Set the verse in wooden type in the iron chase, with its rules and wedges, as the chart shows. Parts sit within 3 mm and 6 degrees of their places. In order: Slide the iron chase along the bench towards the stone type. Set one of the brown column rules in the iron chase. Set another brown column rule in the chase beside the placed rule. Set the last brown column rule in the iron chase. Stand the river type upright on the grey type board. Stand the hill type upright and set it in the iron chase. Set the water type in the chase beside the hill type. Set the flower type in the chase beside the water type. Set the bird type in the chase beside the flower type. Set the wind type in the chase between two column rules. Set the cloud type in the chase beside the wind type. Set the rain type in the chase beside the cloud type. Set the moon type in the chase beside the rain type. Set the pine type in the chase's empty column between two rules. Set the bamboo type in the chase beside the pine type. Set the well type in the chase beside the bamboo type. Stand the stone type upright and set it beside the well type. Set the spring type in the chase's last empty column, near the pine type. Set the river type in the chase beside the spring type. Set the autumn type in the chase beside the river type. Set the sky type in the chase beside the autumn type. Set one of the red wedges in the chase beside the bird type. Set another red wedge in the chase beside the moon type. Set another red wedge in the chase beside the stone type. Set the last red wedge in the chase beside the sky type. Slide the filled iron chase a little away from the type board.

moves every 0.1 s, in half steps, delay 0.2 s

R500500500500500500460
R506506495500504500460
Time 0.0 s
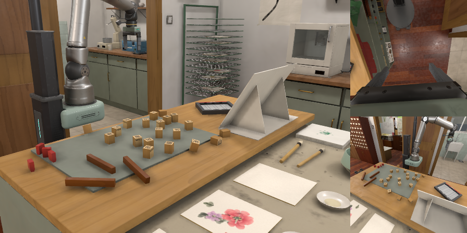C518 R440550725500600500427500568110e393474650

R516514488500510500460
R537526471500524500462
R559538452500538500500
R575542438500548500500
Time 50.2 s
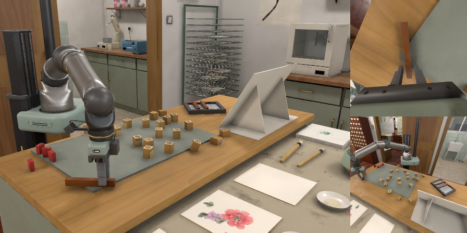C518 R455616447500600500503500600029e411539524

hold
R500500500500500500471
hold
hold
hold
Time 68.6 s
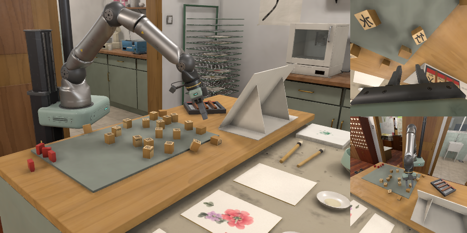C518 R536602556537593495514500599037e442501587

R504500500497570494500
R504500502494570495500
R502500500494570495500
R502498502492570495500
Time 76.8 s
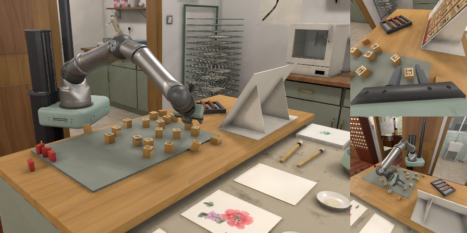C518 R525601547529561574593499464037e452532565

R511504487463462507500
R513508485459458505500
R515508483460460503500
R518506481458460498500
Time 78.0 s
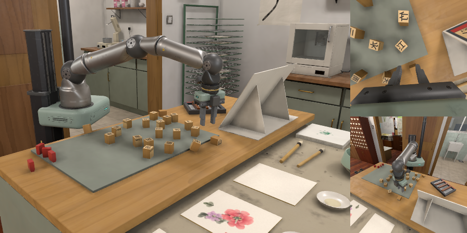C518 R538602535502600499584499555037e465530589

R521506488478472480500
R512510495487482487500
R506516497493492493500
R504514498
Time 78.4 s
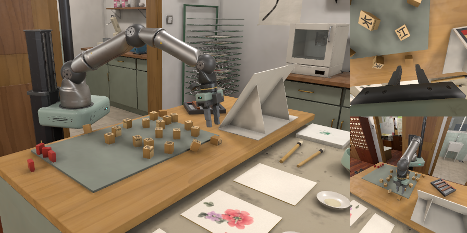C518 R542603533517597484570500571037e463523595

R502506500
hold
hold
R500500500500498500500
hold
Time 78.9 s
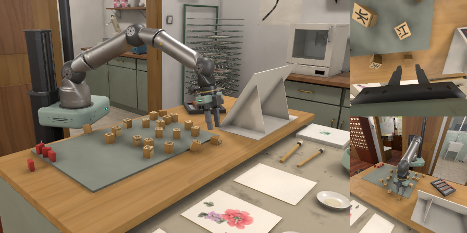C518 R543605533519597482569500573037e463522596

hold
hold
R502510498500502500505
R504524496500504500500
R507538493
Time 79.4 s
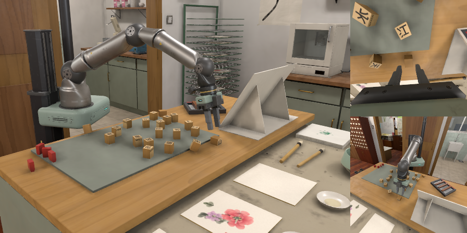C518 R543605533519597482568500573037e463523596

R509546491
R509540493
R506526495
R502512498
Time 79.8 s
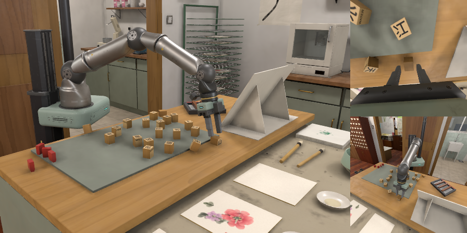C518 R544613531518597482569500572042e465527594

hold
R500500500
hold
hold
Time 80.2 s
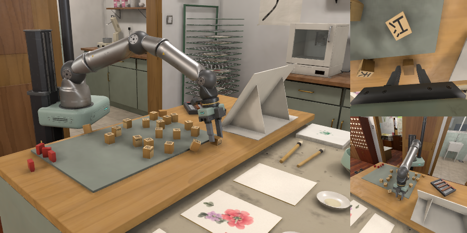C518 R545616530518597482569500572042e466530593

hold
R500500500500500500460
R500500500500500500460
R500500500500500500460
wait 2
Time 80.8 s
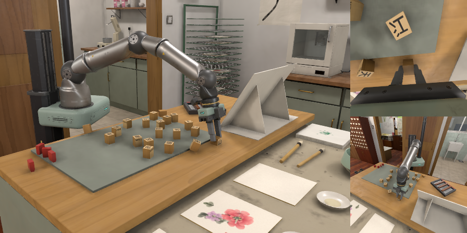C518 R545616530518597482569500572027e466530593

hold
R500484500
R500462500
R500438500
R500428504500502500500
R495438516500508500500
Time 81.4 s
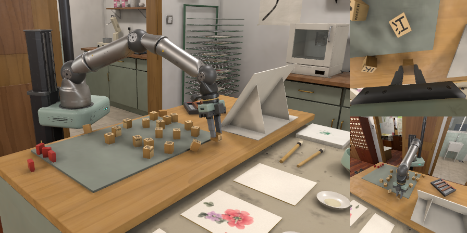C518 R545611530518597482569500572027e465528593

R489458531500516500500
R483478559500530500500
R477494584500542500500
R471500600500550502500
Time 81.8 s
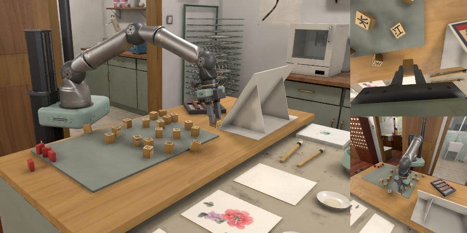C518 R543599535517597480576500565027e463521598

R469502604500552502500e495478602
R469500606500554500500
R469502604502552500500
R475506582502542502500
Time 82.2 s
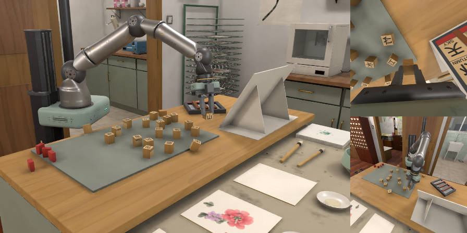C518 R537599558509597475595500532027e462513618

R483514561500530502500
R491532535500518500500
R497548514500508500500
R500558502
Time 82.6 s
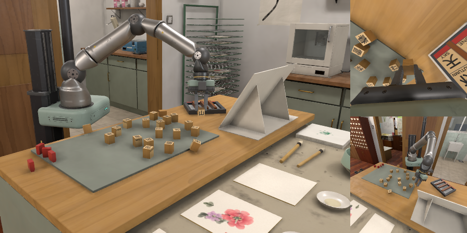C518 R533601575501597474600500504027e460512634

R500558500
R500544500
R500530500
R500514502
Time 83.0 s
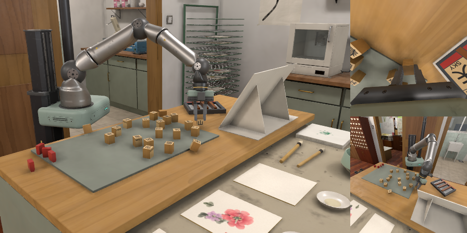C518 R532613576500597474600500502027e463517635

R500506500
hold
hold
hold
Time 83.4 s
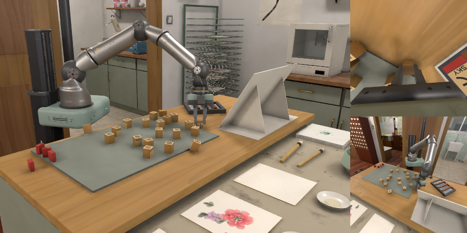C518 R532616576500597474600500502027e464519635

R500500500500500500510
hold
hold
hold
hold
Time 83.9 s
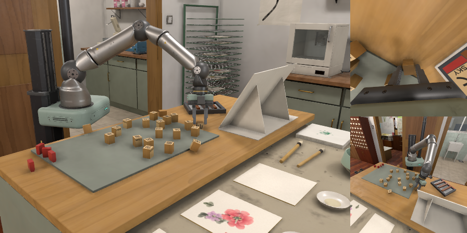C518 R532616576500597474600500502037e464519635

hold
R500482500
R500462500
R500444500502500500500
R500438500504500500500
R501454494514500501500
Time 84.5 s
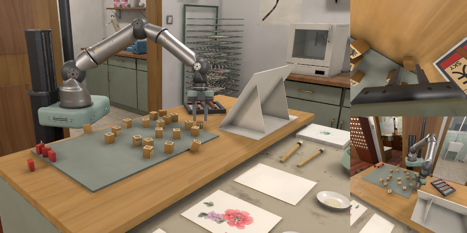C518 R532611576500597475600500502037e463517635

R501478490526500500500
R499496486538500501500
R501498486546500502500
R501500484550500502500e512524407
